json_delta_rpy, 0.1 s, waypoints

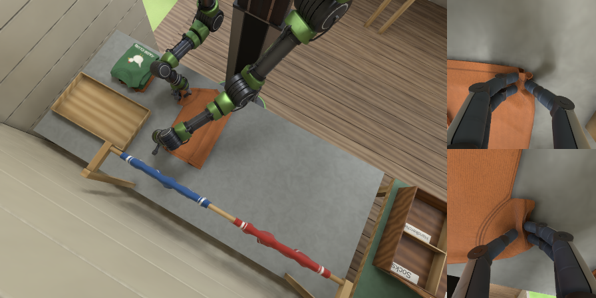R 308 -199 18, 2 -1 -100, 44 -90 1, 12, tips 0 -14 145, 12 13 147, -12 17 146. L 582 -117 18, 0 0 -100, 3 -100 0, 10, tips 0 14 146, 12 -13 146, -12 -13 146. Base. Camera 726 236 1157, -23 -8 -97, -50 86 5

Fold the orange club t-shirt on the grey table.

{"right": {"position": {"x": -2.4, "y": 5.9, "z": -2.7}, "rotation": {"roll": 0.0, "pitch": -0.5, "yaw": -0.3}, "grip": 0.01, "thumb": {"thumb_x": 0.0, "thumb_y": 6.6, "thumb_z": 0.1}, "index": {"index_x": 0.0, "index_y": -6.3, "index_z": 0.1}, "middle": {"middle_x": 0.0, "middle_y": -4.9, "middle_z": 1.1}}, "left": {"position": {"x": -0.6, "y": 7.1, "z": -2.9}, "rotation": {"roll": 0.5, "pitch": 0.3, "yaw": 0.0}, "grip": 0.00, "thumb": {"thumb_x": 0.0, "thumb_y": -6.4, "thumb_z": 0.0}, "index": {"index_x": 0.0, "index_y": 5.4, "index_z": 0.3}, "middle": {"middle_x": 0.0, "middle_y": 5.5, "middle_z": 0.3}}, "base": {"forward": 0.2, "left": 0.1, "turn_left": 0.0}}
